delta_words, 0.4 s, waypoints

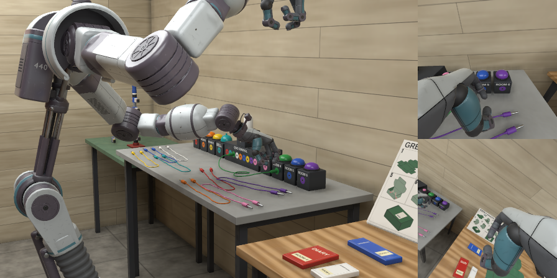R 193 -39 1394, 0 100 0, 89 0 46, 10, tips 24 37 133, 26 80 135, 9 54 93. L 238 457 1996, 33 89 -33, -71 0 -70, 10, tips 24 -36 134, 26 -80 135, 9 -55 93. Base. Camera 553, 0 17 98, 100 1 0

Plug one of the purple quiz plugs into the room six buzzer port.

R right 0 close 1t500500500i500500500m500500500 L right 32 down 32 near 40 tipnear 5 tipleft 5 close 1t500500500i500500500m500500500 B500500500
